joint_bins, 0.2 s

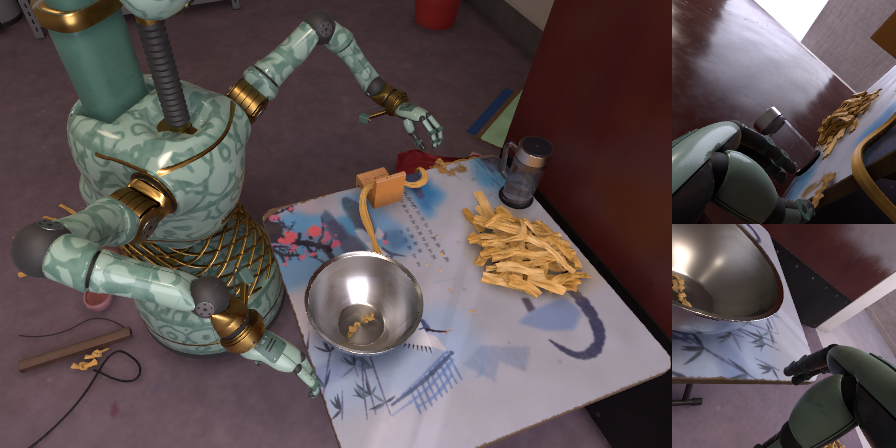R joints 164 49 10 109 104 37 -145, 428 -285 63, 0 0 -100, 100 0 0, 81, tips 13 -10 103, 18 89 104, 3 90 105. L joints 149 52 -30 94 90 -58 -149, 450 371 37, 64 -25 -72, -70 21 -69, 27, tips 13 -18 105, 18 -58 106, 4 -58 106. Torso joints 150. Camera 625 -537 789, -27 59 -76, 90 43 1

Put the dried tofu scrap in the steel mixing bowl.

128 128 128 128 128 128 128 255 128 128 128 128 128 128 128 128 128 106 152 148 101 112 103 129 69 128 125 128 128 128 127 128 128 127 128
